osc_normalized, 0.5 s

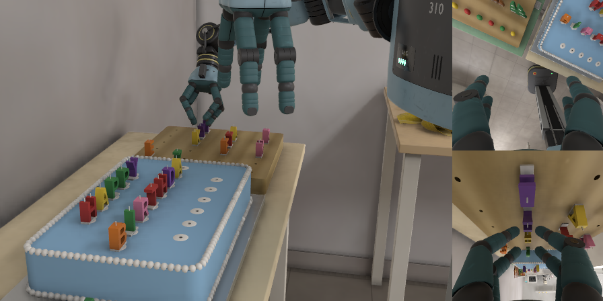R 388 -542 947, 24 54 -81, -92 40 0, 22, tips 18 -19 131, 19 19 131, -19 19 131, -19 -18 131. L 452 223 1185, 0 0 -100, 0 -100 0, 112, tips 19 66 131, 19 -66 131, -19 -66 131, -19 66 131. Base. Camera 603 815 1314, -19 -93 -31, -98 20 1

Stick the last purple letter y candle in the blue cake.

[-0.002, 0.000, -0.053, 0.000, 0.000, 0.000, 1.00, 0.000, 0.080, -0.020, 0.000, -0.106, -0.031, 0.000, -0.103, -0.026, 0.000, 0.093, -0.023, 0.000, 0.000, 0.000, 0.000, 0.000, 0.000, -1.00, 0.000, 0.000, 0.000, 0.000, 0.000, 0.000, 0.000, 0.000, 0.000, 0.000, 0.000, 0.000, 0.000, 0.000, 0.000]
